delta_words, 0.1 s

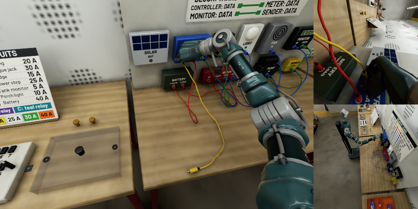R 123 329 652, -19 62 76, -97 0 -24, 3, tips 20 33 107, 18 58 107, 6 46 62, -11 43 55, -22 42 50. Base. Head -12 45. Camera 517, 0 71 71, 100 0 0

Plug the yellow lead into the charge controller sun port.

R left 1 up 1 away 6 tipaway 0 close 3t500520488i504482488m500500500r500500500l500500500 B500500500
